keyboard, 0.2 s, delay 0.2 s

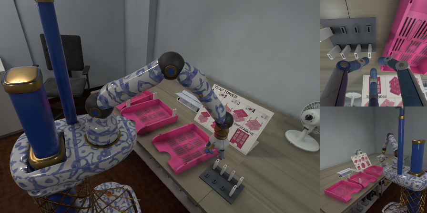R 353 685 634, 18 97 17, -20 -13 97, 25, tips 0 -21 146, 18 10 146, -18 10 147. Base. Camera 822, 5 56 83, 100 -10 0

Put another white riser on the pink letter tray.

> d24 f4 s46 q1 x1
